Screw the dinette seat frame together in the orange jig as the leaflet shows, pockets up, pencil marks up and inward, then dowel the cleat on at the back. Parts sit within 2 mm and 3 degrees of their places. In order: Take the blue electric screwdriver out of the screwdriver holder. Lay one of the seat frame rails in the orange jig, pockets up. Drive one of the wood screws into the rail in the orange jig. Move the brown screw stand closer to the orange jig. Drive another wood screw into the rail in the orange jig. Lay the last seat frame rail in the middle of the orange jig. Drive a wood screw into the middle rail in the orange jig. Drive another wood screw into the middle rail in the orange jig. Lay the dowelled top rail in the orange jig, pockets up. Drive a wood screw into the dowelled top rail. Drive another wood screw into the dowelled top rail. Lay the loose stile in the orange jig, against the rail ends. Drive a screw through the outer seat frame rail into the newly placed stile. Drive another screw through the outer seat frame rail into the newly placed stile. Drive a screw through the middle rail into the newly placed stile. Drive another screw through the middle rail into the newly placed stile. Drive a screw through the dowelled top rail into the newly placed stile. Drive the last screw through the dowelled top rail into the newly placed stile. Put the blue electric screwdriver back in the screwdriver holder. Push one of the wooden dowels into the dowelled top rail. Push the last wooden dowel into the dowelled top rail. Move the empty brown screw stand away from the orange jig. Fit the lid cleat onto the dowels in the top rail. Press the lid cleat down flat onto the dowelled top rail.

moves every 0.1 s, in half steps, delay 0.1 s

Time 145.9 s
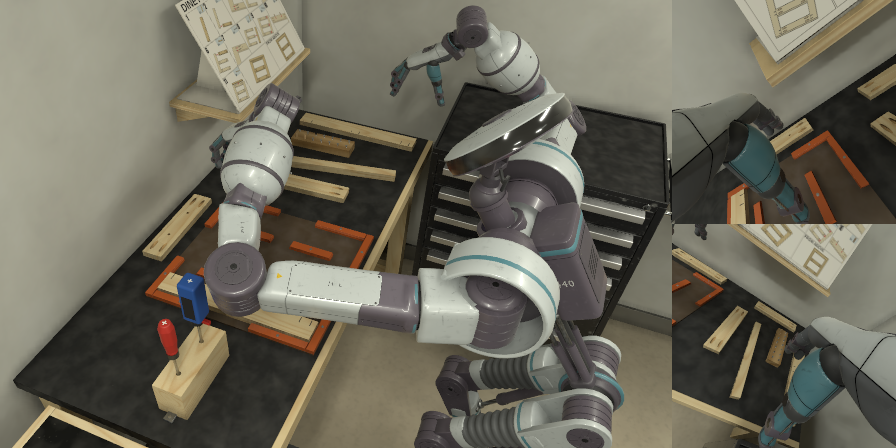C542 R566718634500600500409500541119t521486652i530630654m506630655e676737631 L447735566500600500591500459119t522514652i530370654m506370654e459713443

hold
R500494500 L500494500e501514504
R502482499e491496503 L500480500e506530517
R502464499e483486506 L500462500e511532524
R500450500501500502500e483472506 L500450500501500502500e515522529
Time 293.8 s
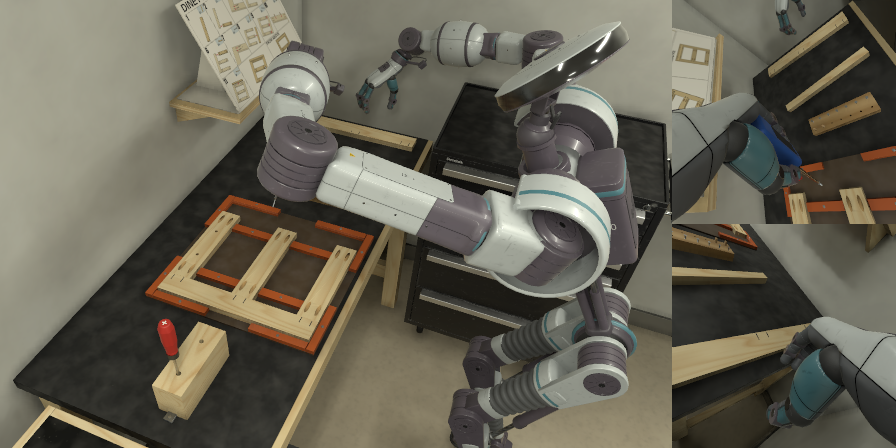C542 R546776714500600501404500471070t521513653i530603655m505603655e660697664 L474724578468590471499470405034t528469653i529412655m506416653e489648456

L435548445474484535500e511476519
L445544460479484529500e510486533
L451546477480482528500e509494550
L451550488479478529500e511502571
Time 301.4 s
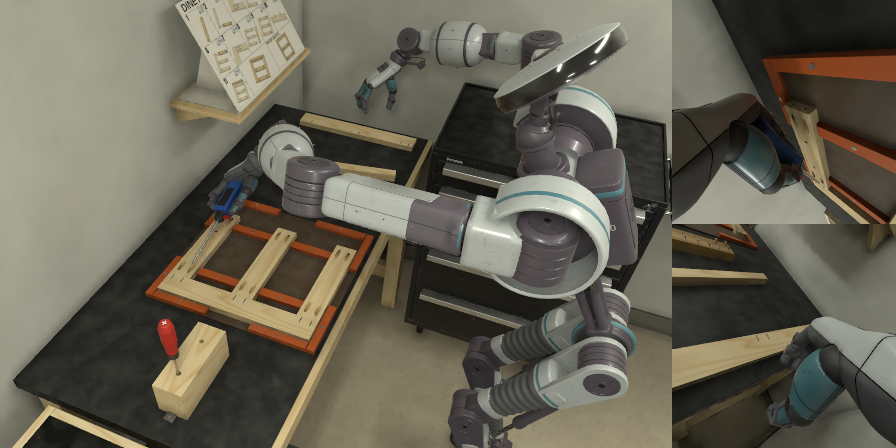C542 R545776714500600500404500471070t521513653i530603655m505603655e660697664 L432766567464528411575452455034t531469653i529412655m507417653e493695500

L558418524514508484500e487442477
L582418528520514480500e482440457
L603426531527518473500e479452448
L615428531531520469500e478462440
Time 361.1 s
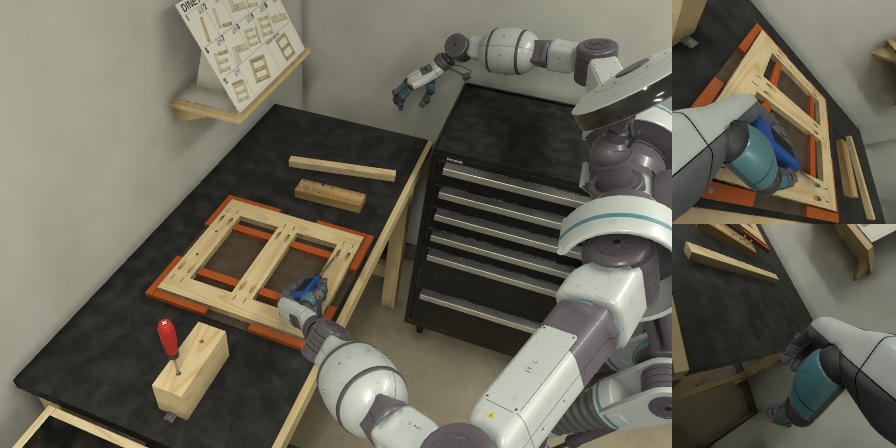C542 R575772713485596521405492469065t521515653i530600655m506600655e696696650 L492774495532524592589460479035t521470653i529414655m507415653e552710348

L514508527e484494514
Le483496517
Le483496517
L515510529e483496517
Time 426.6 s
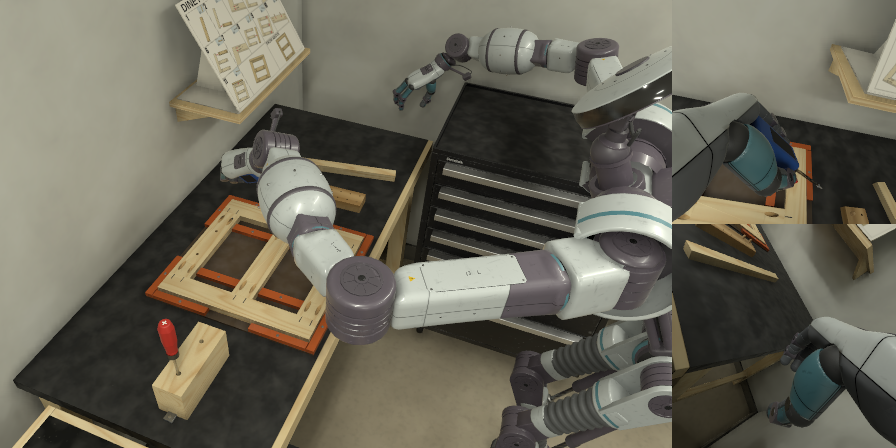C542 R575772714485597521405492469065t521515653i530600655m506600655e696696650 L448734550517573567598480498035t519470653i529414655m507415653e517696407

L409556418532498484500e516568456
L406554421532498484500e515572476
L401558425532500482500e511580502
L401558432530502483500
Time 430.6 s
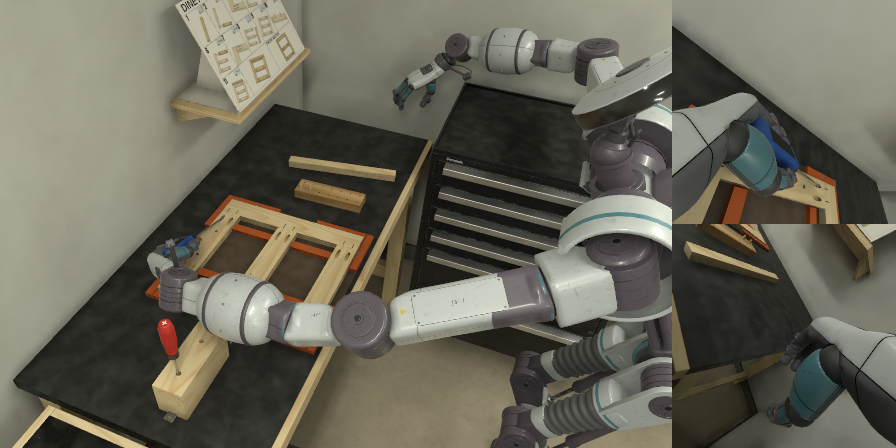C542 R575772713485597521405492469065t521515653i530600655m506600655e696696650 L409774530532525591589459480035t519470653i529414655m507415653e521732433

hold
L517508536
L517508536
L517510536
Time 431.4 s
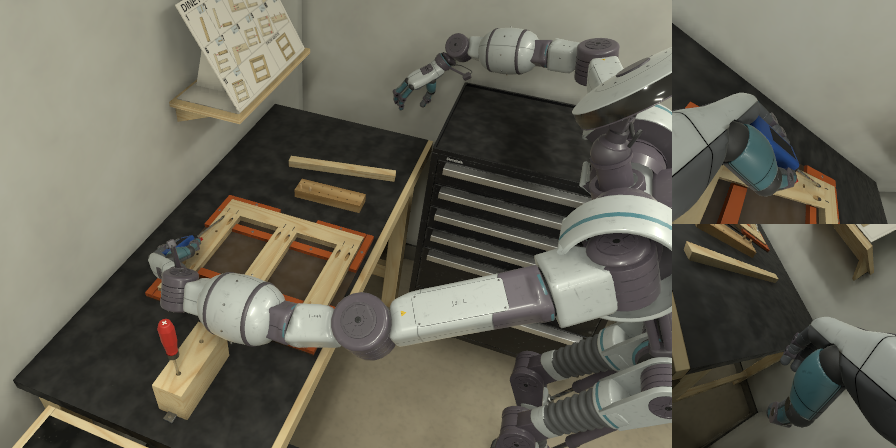C542 R575772713485597521405492469065t521515653i530600655m506600655e696696650 L410774530531525592589459481035t520470653i529414655m507415653e521733432

L520508537
hold
L518510538
L518510538
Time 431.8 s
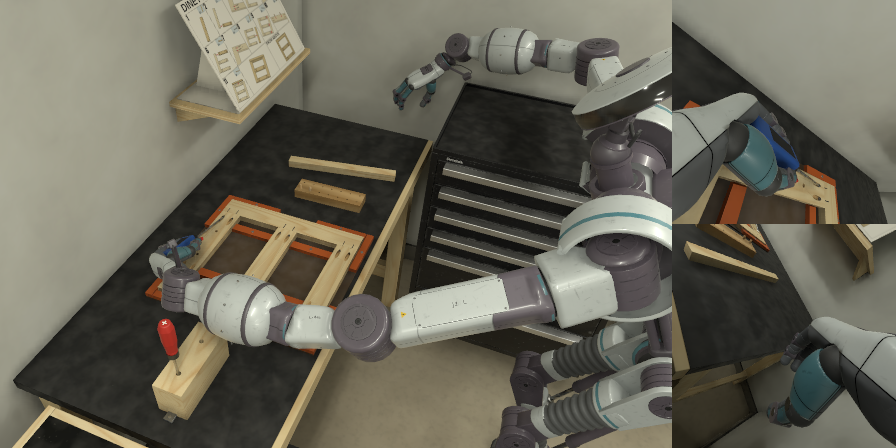C542 R575772713485596521405492469065t521515653i530600655m506600655e696696650 L410775531531525592589459481035t521470653i529414655m507415653e522733432

hold
L519508540
L519508542
L519508542
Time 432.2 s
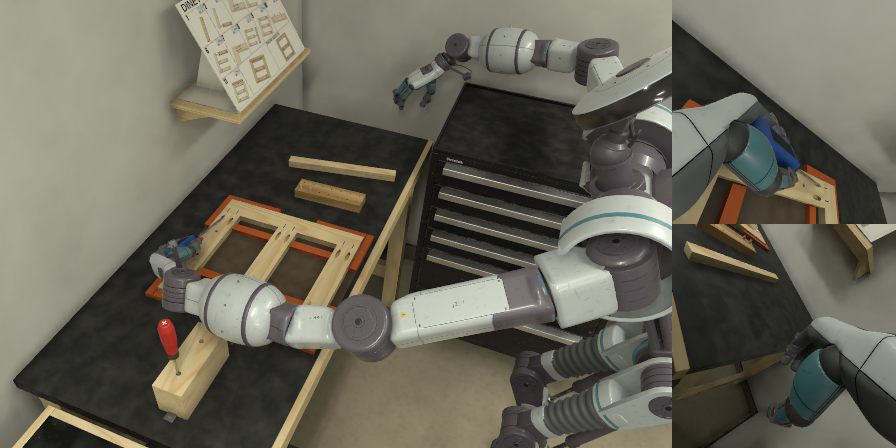C542 R575772713485596521405492469065t521515653i530600655m506600655e696696650 L410775531531525592589459481035t521470653i529414655m507415653e522733432

L519508542
L520510544
hold
L520510544
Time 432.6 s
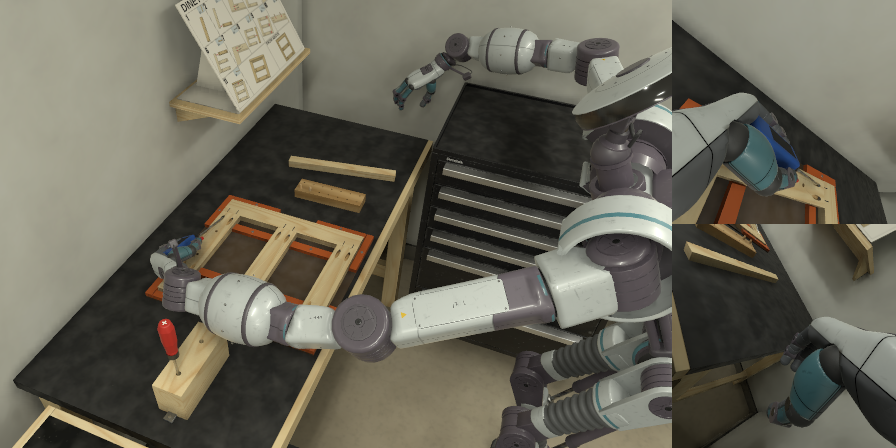C542 R575772713485596521405492469065t521515653i530600655m506600655e696696650 L410775531531525592589459481035t521470653i529414655m507415653e522733432

L521510546
hold
L521508546
hold
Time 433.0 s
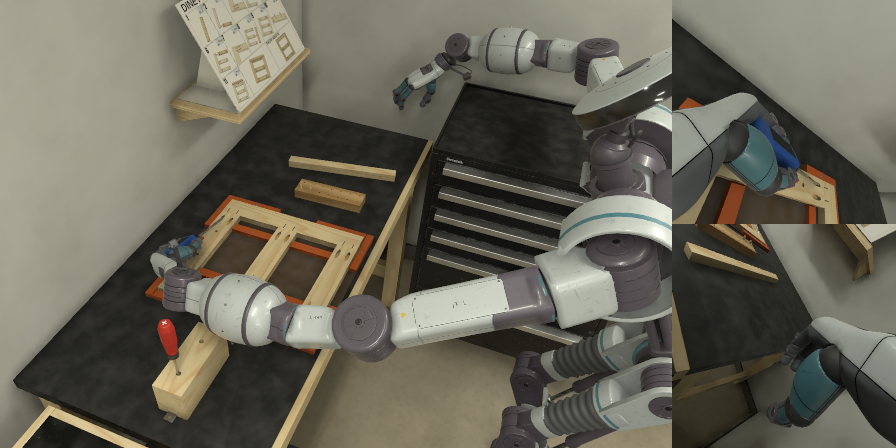C542 R575772713485596521405492469065t521515653i530600655m506600655e696696650 L411775531531525592589459481035t521470653i529414655m507415653e522734432

hold
hold
hold
hold
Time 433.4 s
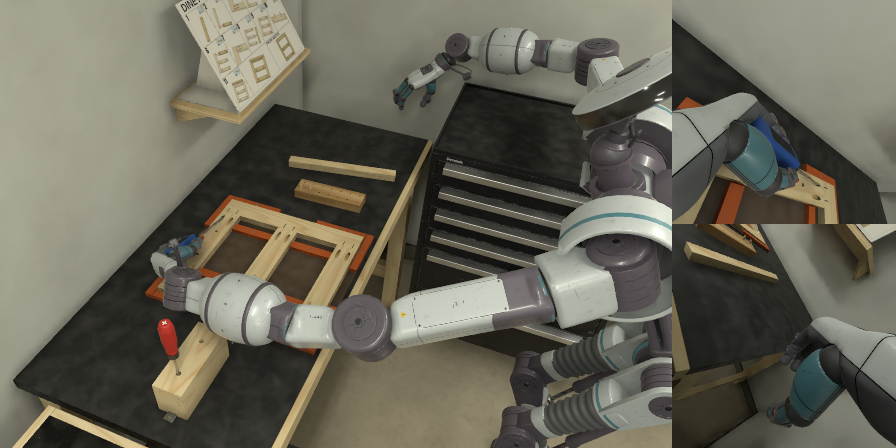C542 R575772713485596521405492469065t521515653i530600655m506600655e696696650 L411775532531525592589459481035t522470653i528414655m507416653e522734432

hold
Lt499462488
Lt497462487
Lt495461487
Lt493461487
hold
Rt500497501i499504501m500494498
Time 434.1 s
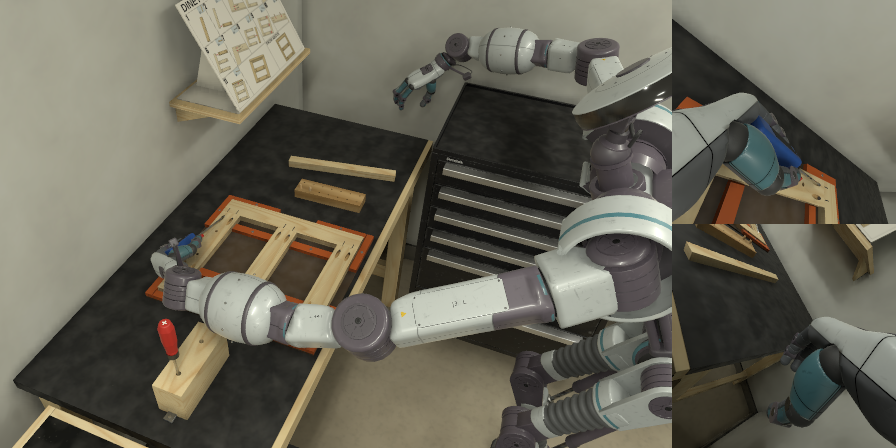C542 R575772713485596521405492469065t521515653i530601655m506600655e696696650 L411775532531525592589458481035t526470653i528413655m506417652e522733432

Rt500489502i497514502m500478486
Rt500480501i494521500m501462465
Rt500476498i493519498m502462449
Rt500482497i495515496m502480457
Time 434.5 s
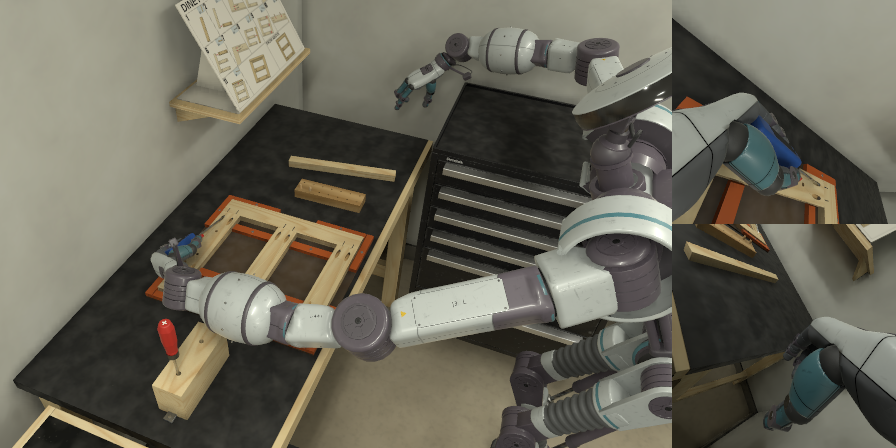C542 R575772713485596521405492469078t521493653i523623655m507558611e696696650 L411775532531525592589458481035t526470653i528413655m506417652e522733432

Rm501492474
Rm501498490
Rm500499496
Rm500500498
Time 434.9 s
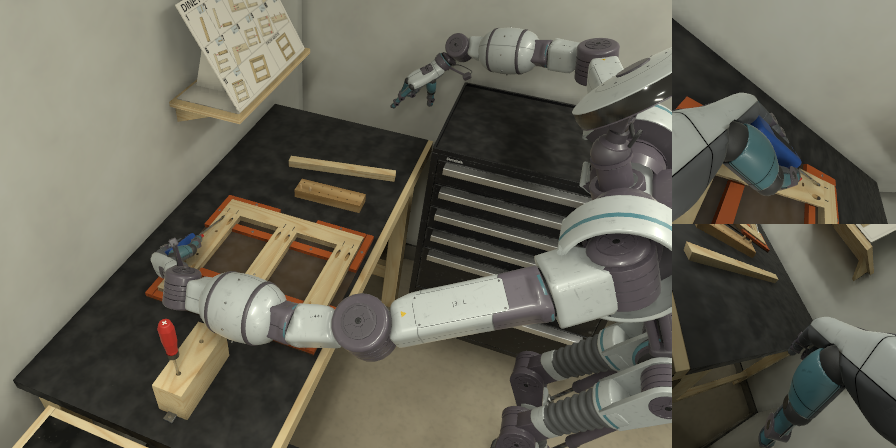C542 R575772713485596521405492469085t521486652i522629652m508554594e696696650 L411775532531525592589458481035t526470653i528413655m506417652e522733432

R498506505t500507501i500491502 L519508540
R479506501500496500500t500510501i500487502 L510502522
R457506499500494500500t500512501i500486502 L500496500
R441506489500492500500t500511500i500488500 L490488478
R435502474500490500500t500511500i500489500 L482480457
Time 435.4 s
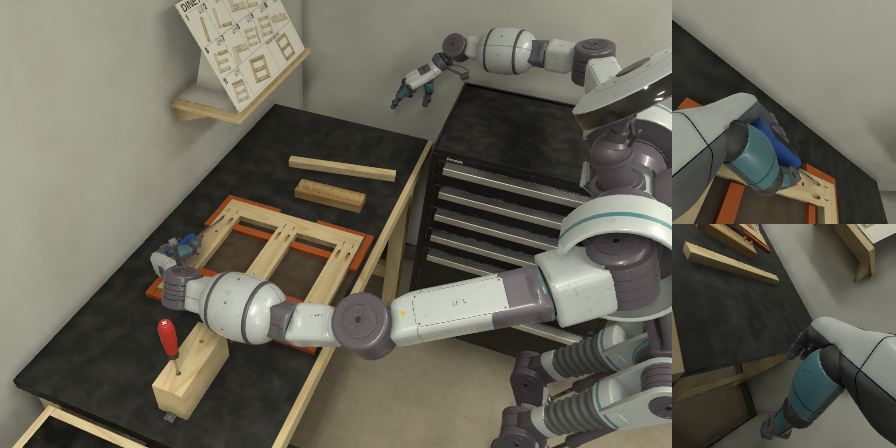C542 R570772713484596521406492466067t522498653i522615655m508555593e691697651 L410775531532526591589459480035t520470653i529414655m507415653e521733433

R438496459502492499500t500511500i500489498 L482460451
R444490444502494499500t500510499i500490492 L487440458499502503500e491468463
R447490424t500510493i501490487 L502418465492502507500
R448490408500496500500t502512485i502491484 L517402464484504510500
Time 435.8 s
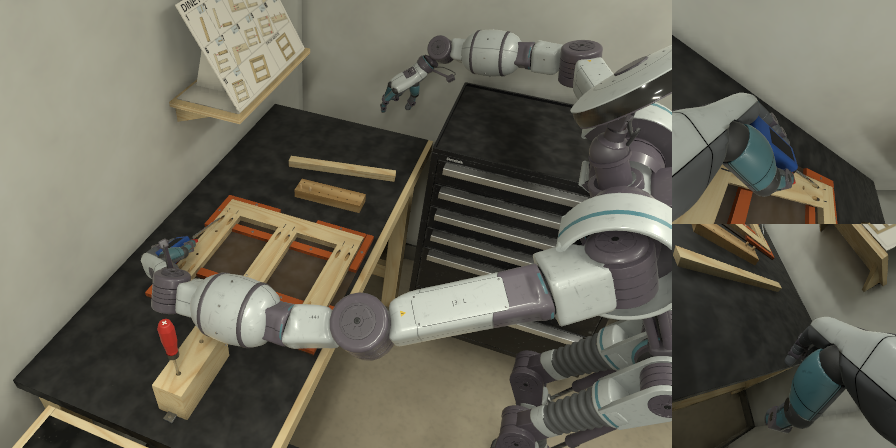C542 R557772703483596520408492461046t522511652i522600649m508555593e685698651 L407766523532527591589460480035t516470653i529415655m507414654e520727424

R447488396t503511482i503491488e496488501 L535402455474506516500
R445488388t502506487i502491494e490486502 L546408451467508520500
R448488391t500506493i501490498 L557414445460510525500
R455492404500498500500t500507498i501490500 L560412442456512526500
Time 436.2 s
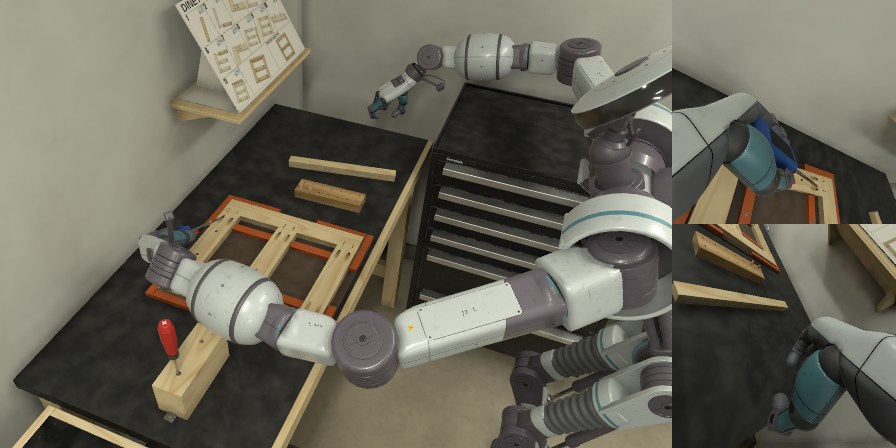C542 R545769681483596520409492460028t524524634i525588635m508555593e683696651 L415747513531547582593468483035t516470653i529415655m507414654e521713400

R466496429t500510499i501495500 L561416440455514527500e515410412
R477496453t500508500i500496500 L559414438455514527500e513412429
R489498476t500507500 L551418435456516525500e518424443
Rt500497500i500497499 L545420431458516524500e517434453
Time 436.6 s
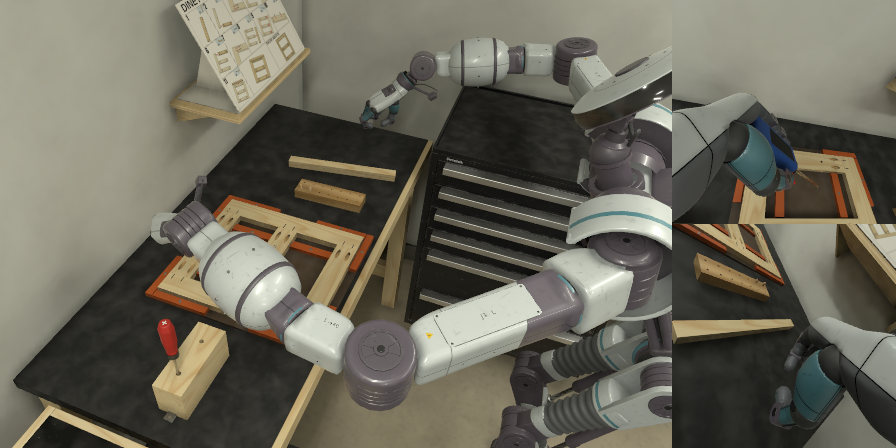C542 R539768667483596521409493459014t524534633i526580635m508555593e681697652 L427732500525576560597481484035t516470653i529415655m507414654e525696384

Rt501503498i502491497m500500497 L541424419458518524500e523442451
Rt500499500i500499500m501500500 L541424408458520524500e525444451
Rt500503500m500500501 L539422401458520524500e532448446
Rt500500501i500502501 L538430399458520524500e531456451
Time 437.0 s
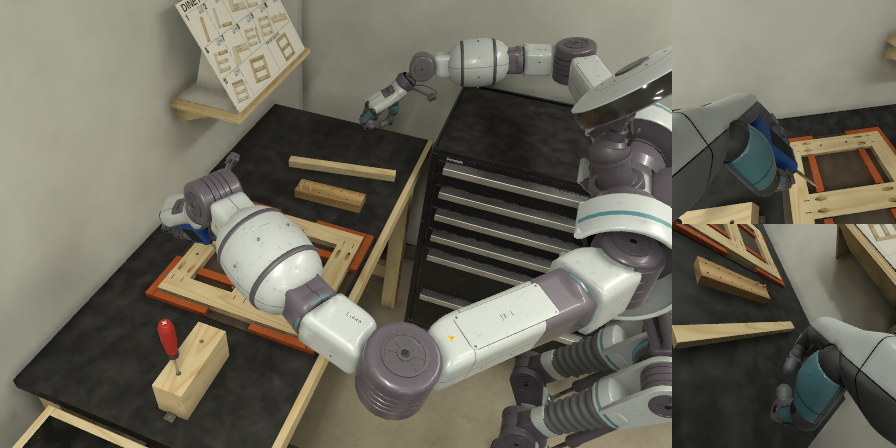C542 R539768667483596520409492459010t524535633i526577635m509554592e681697652 L436715479514595529596493475035t516470653i529415655m507414654e531685372

Rt500507497i501494497m500500498 L536438404459518523500e535466449
Rt500501500i500501500m500499500e500494500 L530448413464516519500e531472457
Rt500501501i499503501m500500501 L522464432472514512500
Rm500500501 L513474455482510509500
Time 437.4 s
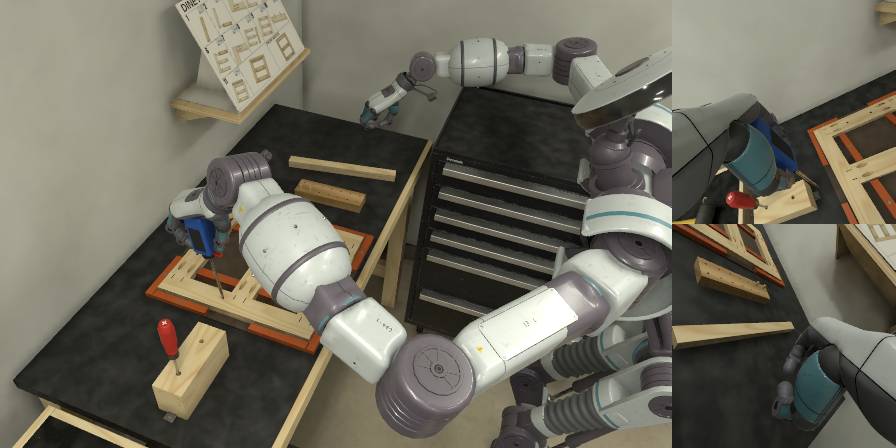C542 R539768667483596520409492459006t524539632i527575634m509554592e681696652 L442706461502600506594500466035t516470653i529415655m507414654e538680362

L506490476
hold
L500496500497500499500
hold
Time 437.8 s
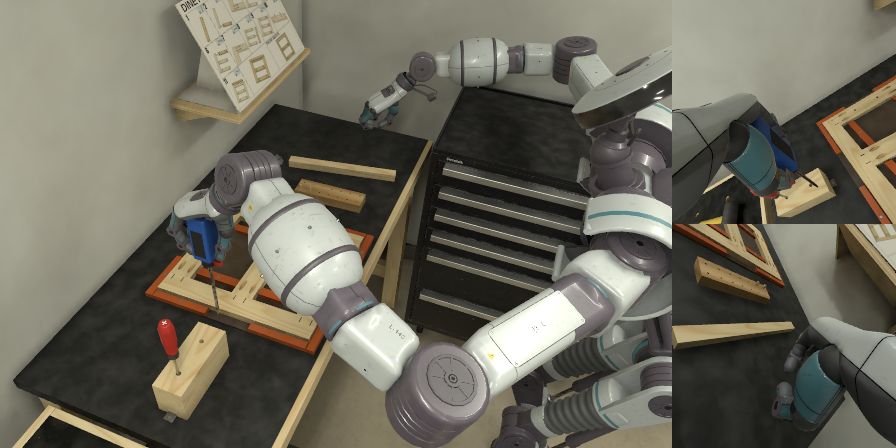C542 R539768667483596520409492459008t524538634i526579635m509554593e681696652 L443704457500600500593500463035t516470653i529415655m507414654e539680361

hold
hold
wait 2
R499500498 L499498498
hold
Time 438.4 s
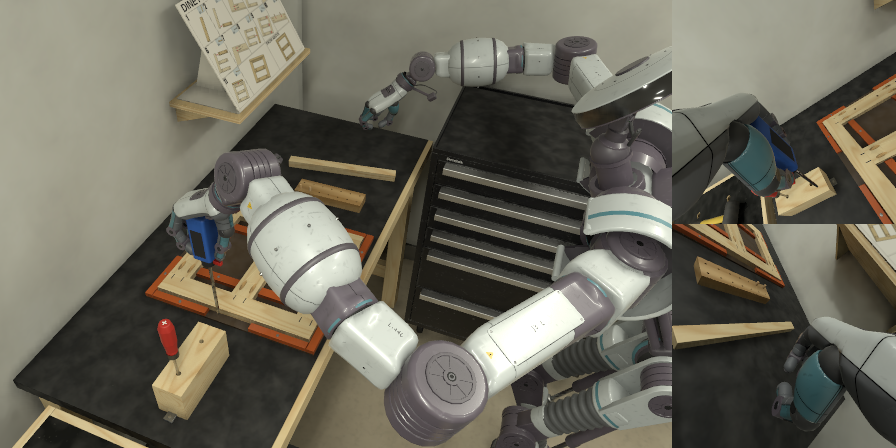C542 R539768667483596520409492459008t524538634i526579635m509554593e681696652 L443704457500600499593500463035t516470653i529415655m507414654e539679361

hold
hold
L491512493503500501500
L479526484503500503500
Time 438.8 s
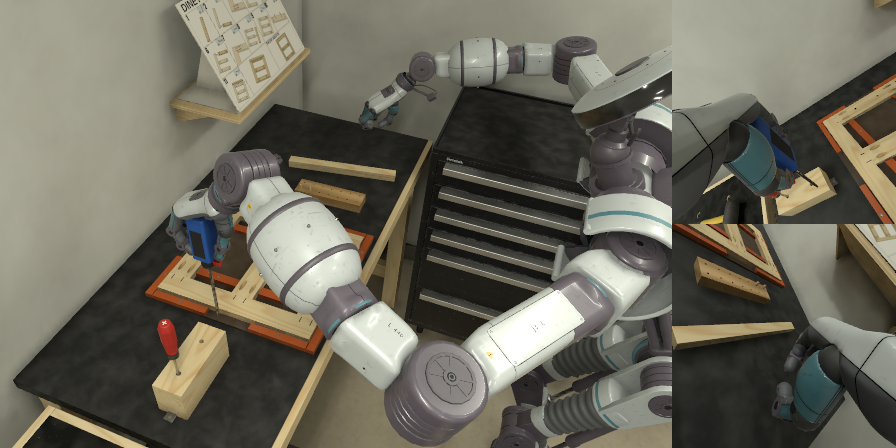C542 R539768667483596520409492459008t524538634i526579635m509554593e680696652 L442705456500600500593500463035t516470653i529415655m507414654e539680361

L472538476505500502500
L470538477505500502500
L471540479503500503500
L477540483503500503500
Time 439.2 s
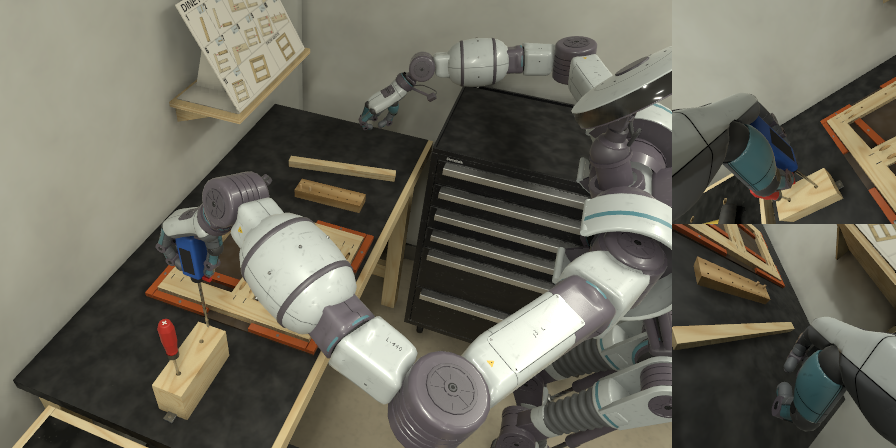C542 R539768667483596520409492459008t524538634i526579635m509554593e680696652 L436713452498600503593503463035t516470653i529415655m507414654e540684359

R501500502 L485546488e505512492
L494548494e505510492
L499546498501500502500e507512491
L500538500e504512494
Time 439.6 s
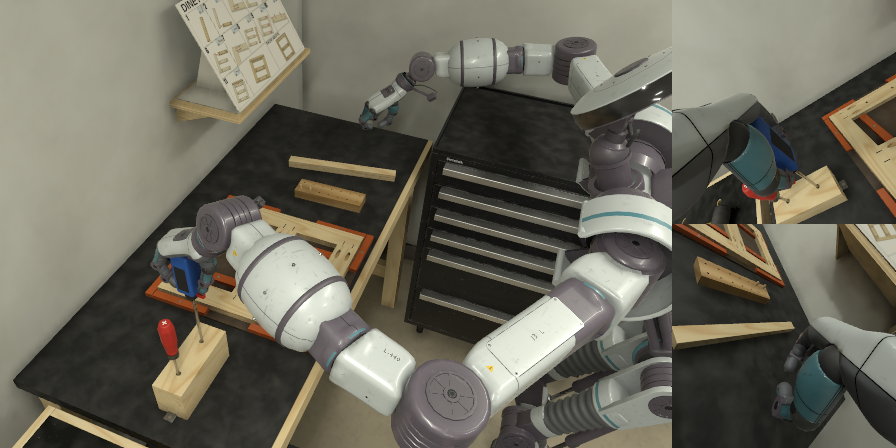C542 R539768667483596520409492459008t524538634i526579635m509554593e681696652 L434724450497600504593504463035t516470653i529415655m507414654e541687358

L500520500
L502512499
hold
hold
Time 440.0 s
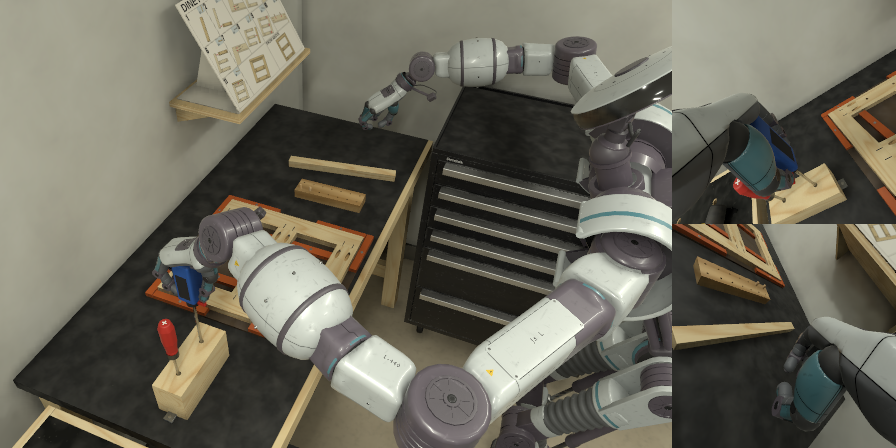C542 R539768667483596520409492459008t524538634i526579635m509554593e680696652 L434726450497600504593504463035t516470653i529415655m507414654e542687357

L501518502
L500538500
L500556500
L500556500
